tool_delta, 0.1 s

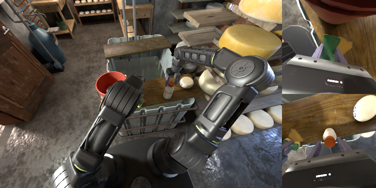R 224 627 526, 0 100 -1, 97 0 23, 64. L -38 757 448, -8 100 3, 42 0 91, 43. Camera 1576, 0 82 57, 100 0 0

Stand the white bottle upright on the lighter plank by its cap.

R499501508500501500460 L500500500500500500498
